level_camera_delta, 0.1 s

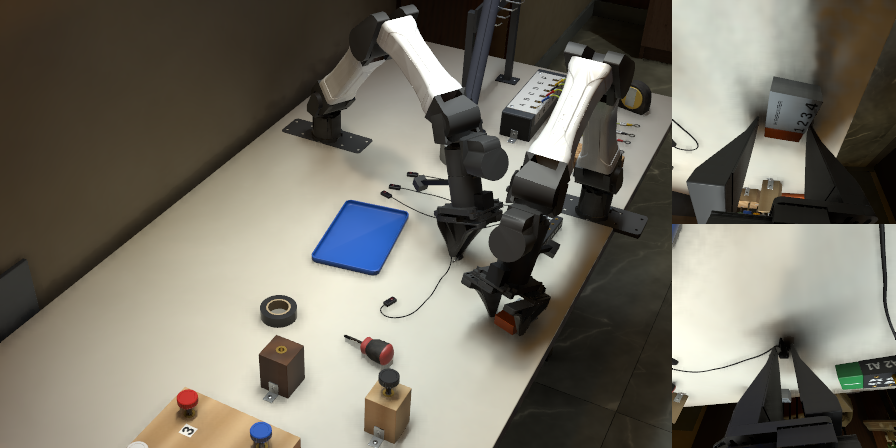R 217 1015 1339, 16 92 -35, 75 12 65, 17. L 283 1015 1145, -26 94 -22, 66 0 -75, 58. Camera 1030, 0 58 81, 100 0 0

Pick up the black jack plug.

L500501500500500500500
